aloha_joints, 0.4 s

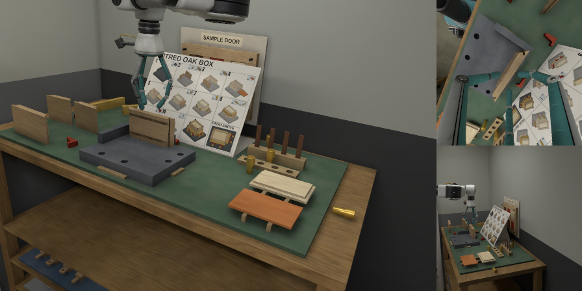R joints 84 61 -89 117 85 -87 74, 514 -290 163, -1 1 -100, 95 -32 -1, 46, tips 0 -29 200, 26 15 200, -25 15 200. Torso joints 473. Base. Camera -431 -625 456, 92 11 -39, 15 -99 8
[1.459, 1.068, -1.557, 2.040, 1.490, -1.522, 1.294, 0.26, 0.000, -0.029, 0.200, 0.026, 0.015, 0.200, -0.025, 0.015, 0.200, 0.473, 0.000, 0.000, 0.000]

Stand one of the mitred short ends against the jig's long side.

[1.486, 0.945, -1.568, 2.001, 1.503, -1.538, 0.789, 0.26, 0.000, -0.030, 0.200, 0.025, 0.015, 0.199, -0.025, 0.015, 0.199, 0.473, 0.000, 0.000, 0.000]
